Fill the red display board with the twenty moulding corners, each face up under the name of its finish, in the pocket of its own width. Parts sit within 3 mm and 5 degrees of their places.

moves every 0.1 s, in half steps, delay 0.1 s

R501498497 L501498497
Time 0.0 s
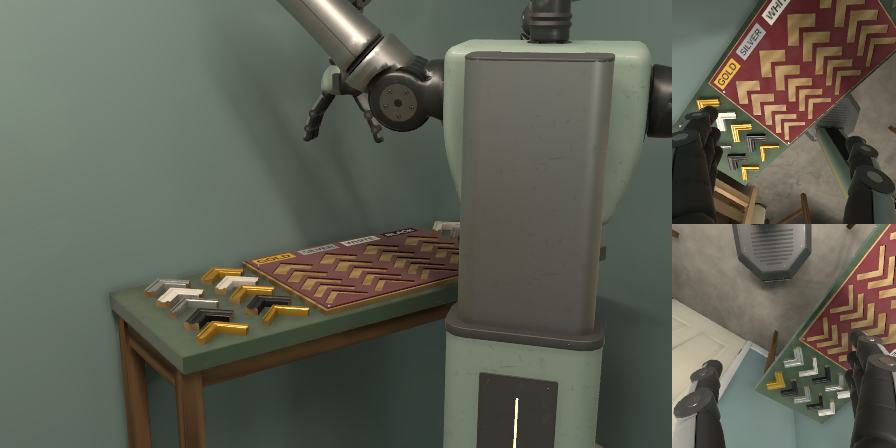C515 R601573677501600499405501532126t500425645i523574647m500574647r477574647e665488640 L504574694499600499595501469126t500576645i523426647m500426647r477426647e469482630

B501500503
B502499510
B504498521
B507497531
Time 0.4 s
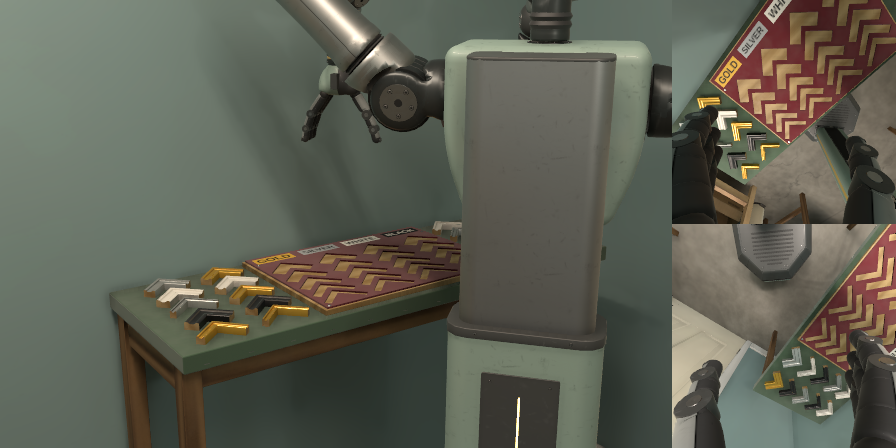C515 R600573678501600499405501530126t500425645i523574647m500574647r477574647e664488642 L502574693499600499596500471126t500576645i523426647m500426647r477426647e469482629

B509496541
B511495550
B512495557
B514494564
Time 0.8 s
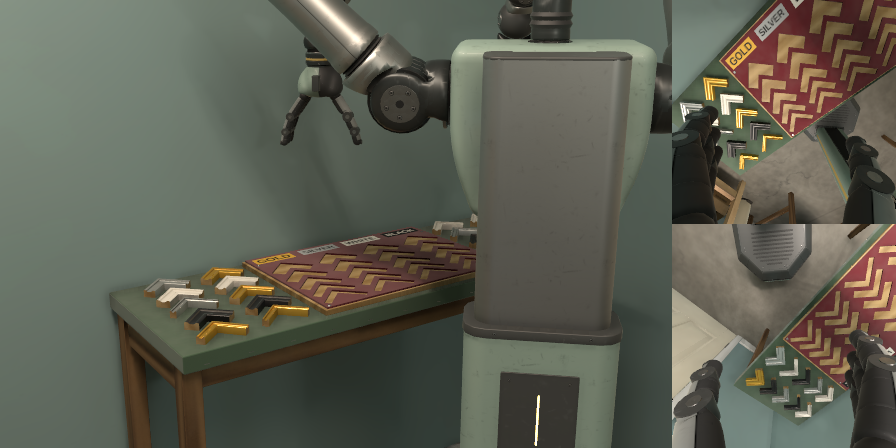C515 R589573683501600499401501517126t500425645i523574647m500574647r477574647e659488654 L490574685499600499599500484126t500576645i523426647m500426647r477426647e466482618

B515494570
B516493575
B516493577
B517493580
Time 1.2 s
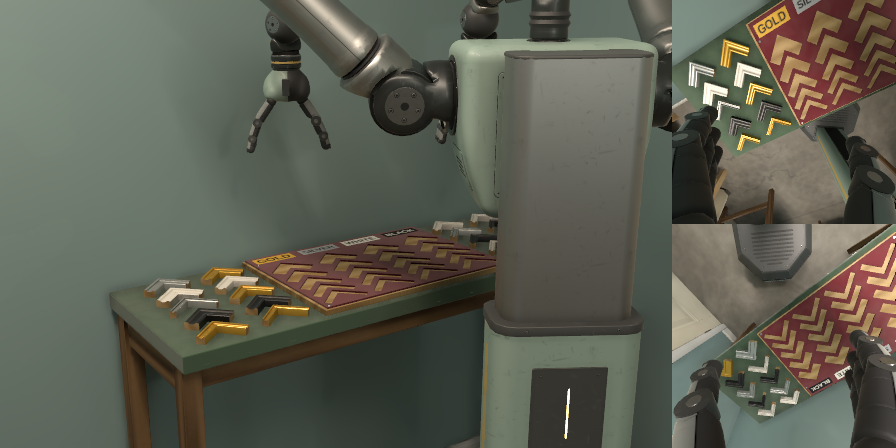C515 R571573688501600499400501495126t500425645i523574647m500574647r477574647e646488674 L474574669500600499600500505126t500576645i523426647m500426647r477426647e465482599

B517493579
B517493579
B516494575
B515494572
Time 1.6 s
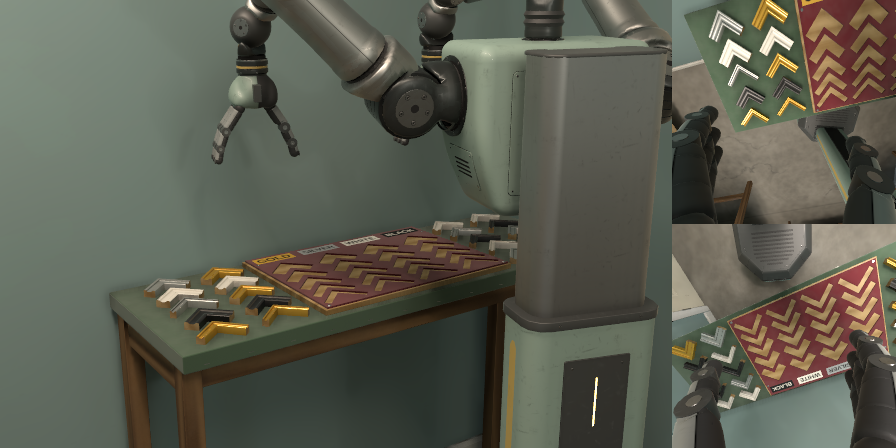C515 R550573689501600500404501471126t500425645i523574647m500574647r477574647e626488693 L460574647500600499596500529126t500576645i523426647m500426647r477426647e468482577

B514494566
B513494561
B511495552
B509496544
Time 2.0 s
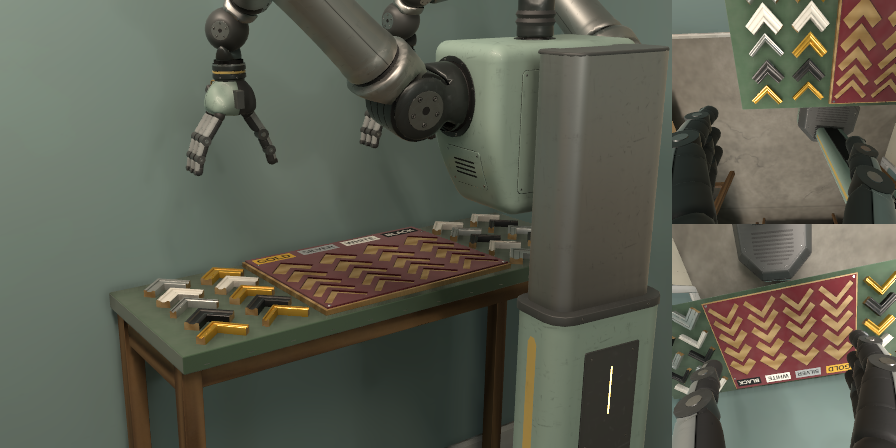C515 R533573686501600500412501453126t500425645i523574647m500574647r477574647e605488705 L453574627500600499588500547126t500576645i523426647m500426647r477426647e475482559

B508497535
B506497525
B503498515
hold
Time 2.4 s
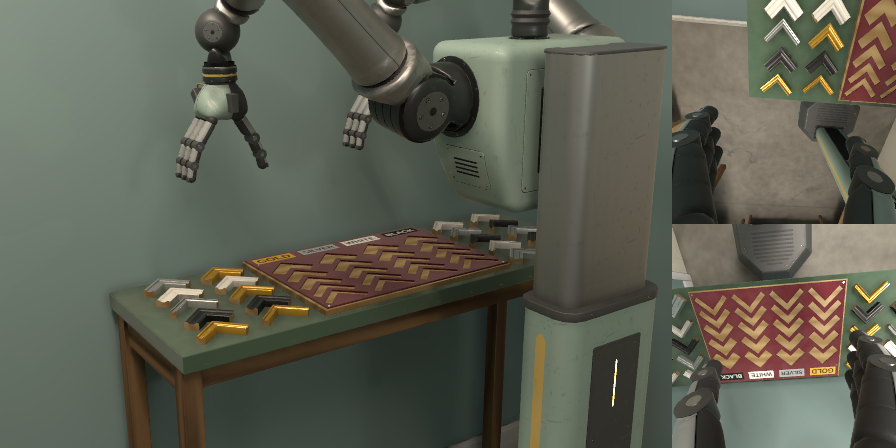C515 R524573683501600500416501445126t500425645i523574647m500574647r477574647e593488710 L451574617500600499583500555126t500576645i523426647m500426647r477426647e480482550

hold
hold
hold
hold
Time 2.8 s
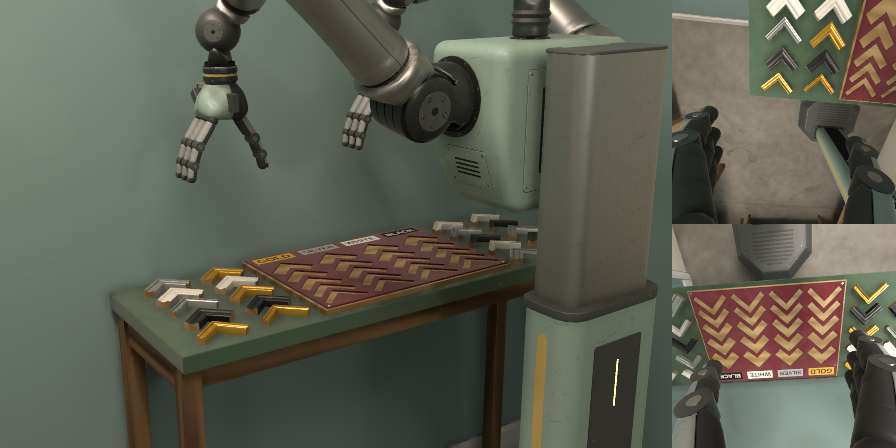C515 R525573683501600500417501445126t500425645i523574647m500574647r477574647e593488710 L451574616500600499583500556126t500576645i523426647m500426647r477426647e481482549

Li500499500r500499500
Li500494497r500494497
Li500484492r500484492
Li500480488r500480488
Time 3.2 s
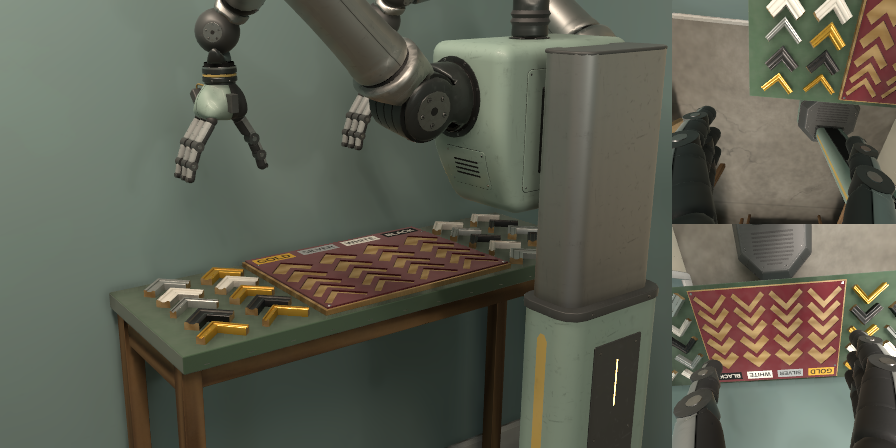C515 R524573683501600500417501445126t500425645i523574647m500574647r477574647e593488710 L451574616500600499583500556126t500576645i523422645m500426647r477422645e481482550

Li500483489r500483489
Li500487491r500487491
hold
Li500495496r500495496
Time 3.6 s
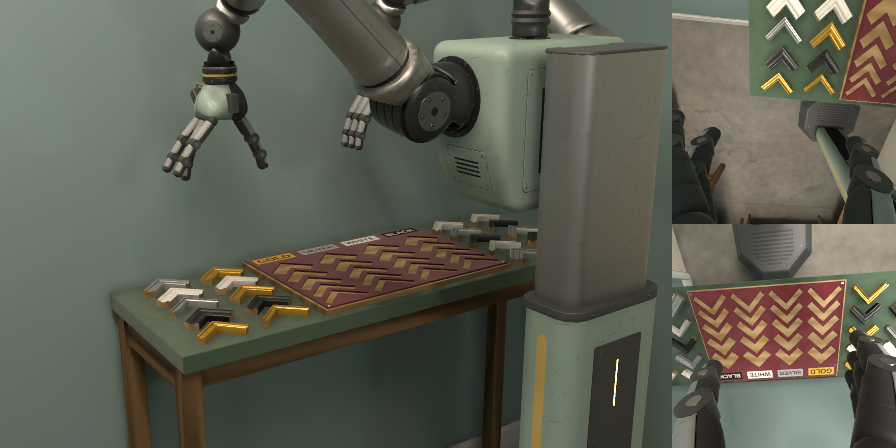C515 R524573683501600500417501445126t500425645i523574647m500574647r477574647e593488710 L451574616500600499583500556126t500576645i523401632m500426647r477401632e481482550

hold
Ri500501500r500501500
Ri500507497r500507497 Li500498498r500498498
Ri500516492r500516492
Ri500518490r500518490
Ri500519487r500519487
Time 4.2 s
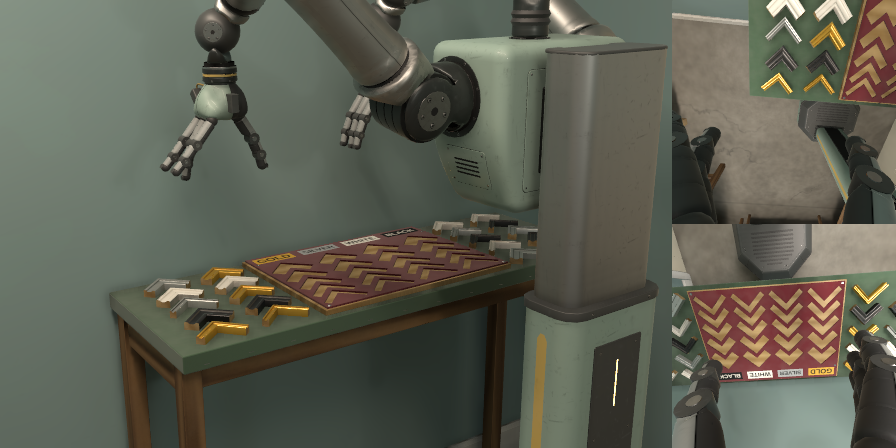C515 R524573683501600500417501445126t500425645i523581644m500574647r477581644e593488710 L451574616500600499583500556126t500576645i523399631m500426647r477399631e481482550

Ri500513491r500513491
Ri500510493r500510493
Ri500505496r500505496
hold
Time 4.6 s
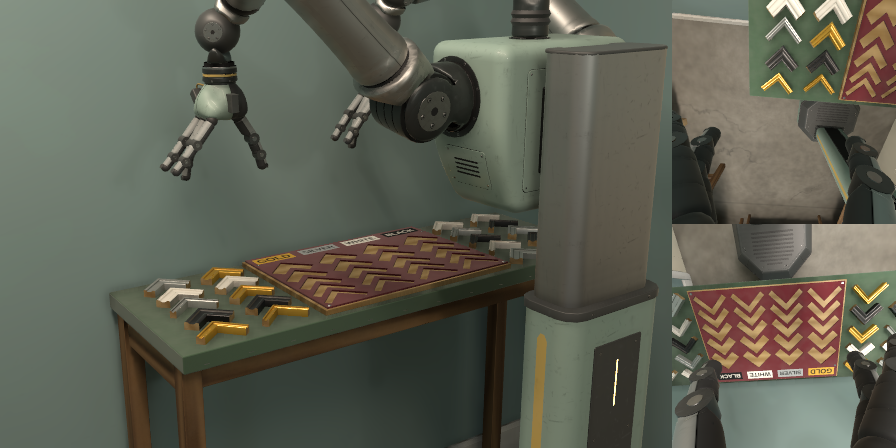C515 R524573683501600500417501445126t500424645i523602630m500574647r477602630e593488710 L451574616500600499583500556126t500576645i523399631m500426647r477399631e481482550

hold
L501498497500498500500
L500498494502494499500
L497500491504488501500
L492500488504484501500
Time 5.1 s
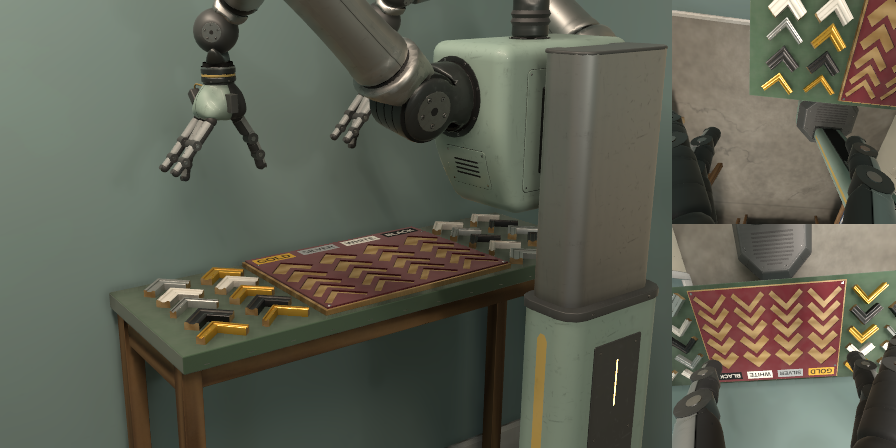C515 R524573683501600500417501445126t500424645i523602630m500574647r477602630e593488710 L450574616500600500581500558126t500576645i523399631m500426647r477399631e481483549

L488500485504478501500
L485502482506472500500
L484506480508468499500
L483510476510464499500
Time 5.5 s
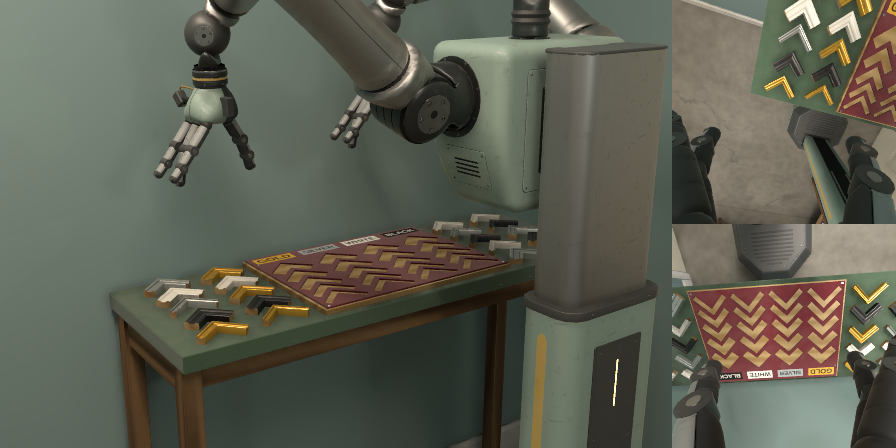C515 R524573683501600500417501445126t500424645i523602630m500574647r477602630e593488710 L447575613500600505569496572126t500576645i523399631m500426647r477399631e481486544

L481512475511460496500
L481516475511458494500
L482522474510456492500e494546464
L484528478510454492500e491554463
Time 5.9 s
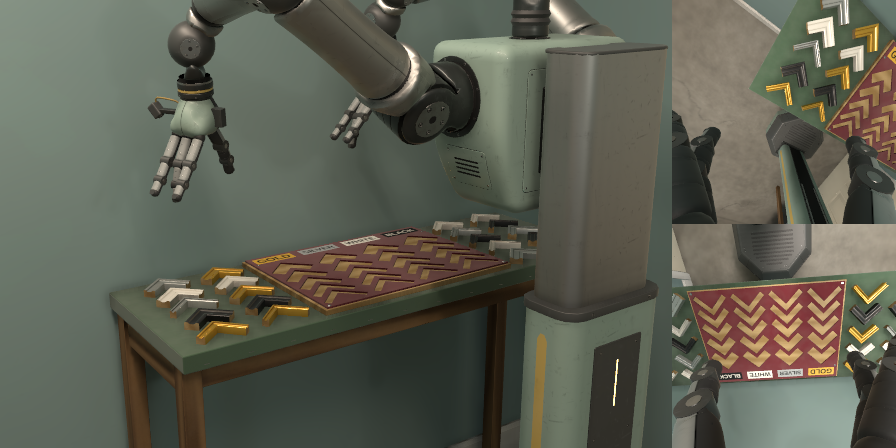C515 R524573683501600500417501445126t500424645i523602630m500574647r477602630e593488710 L442579608501599513544488589126t500576645i523399631m500426647r477399631e481493536

L485532482511452490500e490556465
L488536485510450486500e487558470
L492540488509450484500e484564474
L494544494507450485500e484566478
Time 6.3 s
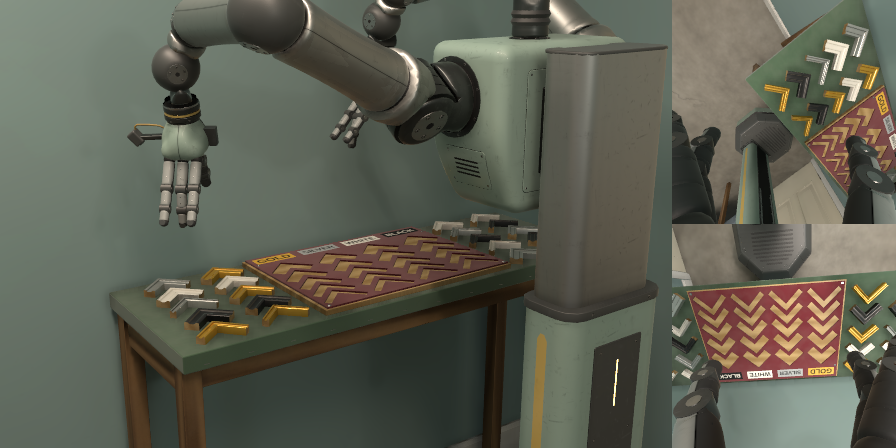C515 R524573683501600500417501445126t500424645i523602630m500574647r477602630e593488710 L439587604504597522507478597126t500576645i523399631m500426647r477399631e479505528

L496548501507450483500e480568486
L499552509506452481500e477566495
L502550516503456480500e475564500
L504550522502458480500e471566508
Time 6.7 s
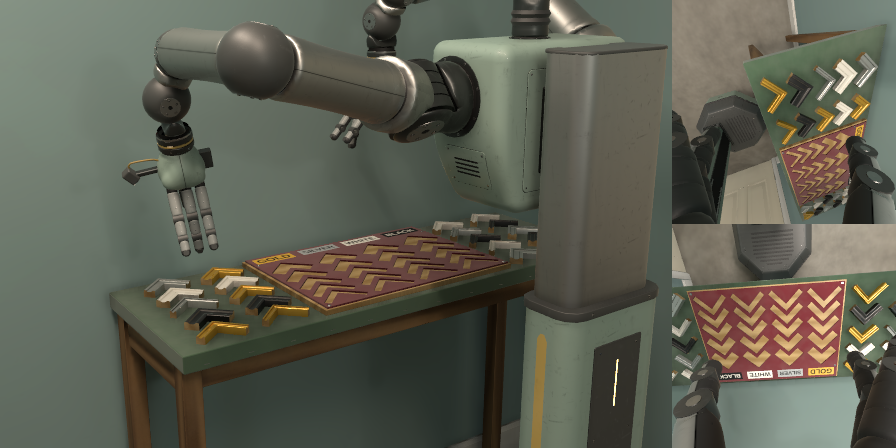C515 R524573683501600500417501445126t500424645i523602630m500574647r477602630e593488710 L438598605508595529468475591126t500576645i523399631m500426647r477399631e476520524

L505548526500458481500e471560514
L506546530497460480500e469554520
L508542533495462480500e468548522
L506538536494466483500e467544527
